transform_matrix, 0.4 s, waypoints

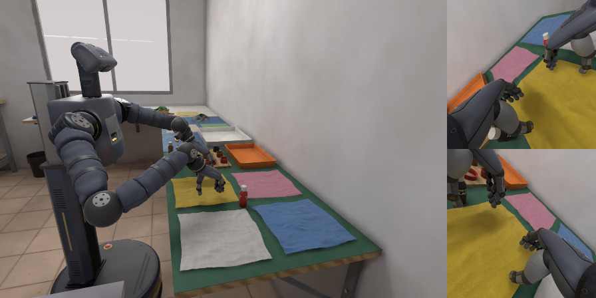R 529 -161 47, -4 8 -100, 87 49 1, 62, tips 15 10 125, 21 87 126, 4 86 125, -12 86 122, -27 88 109. L 496 -6 75, -1 -8 -100, -99 11 0, 58, tips 15 -11 125, 21 -84 125, 4 -84 125, -12 -86 121, -28 -87 109. Base. Camera 518 -1020 522, 8 94 -33, 100 -7 3
right matrix: -0.489 0.872 -0.039 0.529 0.868 0.490 0.081 -0.161 0.089 0.006 -0.996 0.047; gripper: 0.062; thumb: 0.015 0.010 0.125; index: 0.021 0.087 0.126; middle: 0.004 0.086 0.125; ring: -0.012 0.086 0.122; little: -0.027 0.088 0.109
left matrix: -0.113 -0.994 -0.009 0.496 -0.990 0.113 -0.083 -0.006 0.084 -0.001 -0.996 0.075; gripper: 0.058; thumb: 0.015 -0.011 0.125; index: 0.021 -0.084 0.125; middle: 0.004 -0.084 0.125; ring: -0.012 -0.086 0.121; little: -0.028 -0.087 0.109
base: 0.000 0.000 0.000

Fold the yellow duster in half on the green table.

right matrix: -0.489 0.871 -0.039 0.529 0.868 0.490 0.080 -0.162 0.089 0.005 -0.996 0.038; gripper: 0.051; thumb: 0.015 0.016 0.124; index: 0.021 0.084 0.125; middle: 0.004 0.083 0.125; ring: -0.012 0.085 0.122; little: -0.028 0.088 0.109
left matrix: -0.113 -0.994 -0.008 0.496 -0.990 0.113 -0.085 -0.006 0.085 -0.002 -0.996 0.039; gripper: 0.060; thumb: 0.015 -0.009 0.125; ring: -0.012 -0.085 0.121
